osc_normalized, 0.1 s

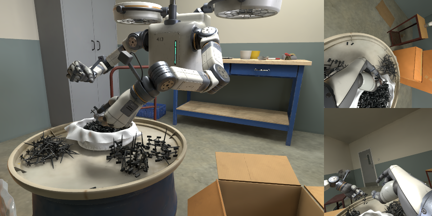R 442 -152 881, 42 86 -31, 78 -17 60, 14, tips 15 26 124, 15 67 125, 6 43 74, -10 40 66, -22 39 60. L 563 18 798, -22 -94 -27, -73 -2 69, 0, tips 15 -39 124, 17 -55 126, 6 -44 67, -10 -42 59, -22 -41 54. Camera 999 457 972, -85 -45 -26, -47 88 1

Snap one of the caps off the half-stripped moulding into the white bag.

[0.021, 0.038, -0.017, 0.000, 0.000, 0.000, 0.72, 0.000, 0.000, 0.000, 0.000, 0.000, 0.000, 0.000, 0.000, 0.000, 0.000, 0.000, 0.000, 0.000, 0.000, 0.000, -0.034, -0.014, 0.008, -0.077, 0.070, 0.037, 1.00, 0.000, 0.000, 0.000, 0.000, 0.000, 0.000, 0.000, 0.000, 0.000, 0.000, 0.000, 0.000, 0.000, 0.000, 0.000]
